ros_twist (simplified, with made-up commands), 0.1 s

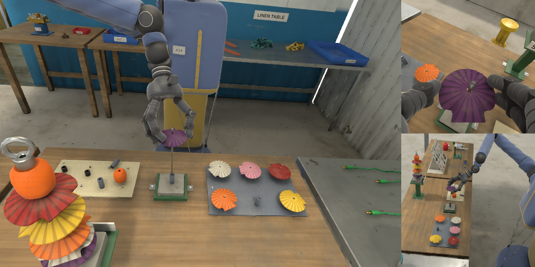R 823 -42 246, 71 23 -67, 41 -91 12, 75, tips 0 -52 177, 15 39 178, -15 52 178. Base. Camera 1361 -14 655, -80 8 -60, 4 100 9

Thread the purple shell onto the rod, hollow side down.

twist: {linear: {x: -0.001, y: 0.000, z: -0.194}, angular: {x: 0.00, y: 0.00, z: 0.00}}
gripper: {position: 0.060}
thumb: {thumb_x: 0.000, thumb_y: 0.000, thumb_z: 0.000}
index: {index_x: 0.000, index_y: 0.000, index_z: 0.000}
middle: {middle_x: 0.000, middle_y: 0.000, middle_z: 0.000}
cmd_vel: {linear: {x: 0.000, y: 0.000}, angular: {z: 0.00}}
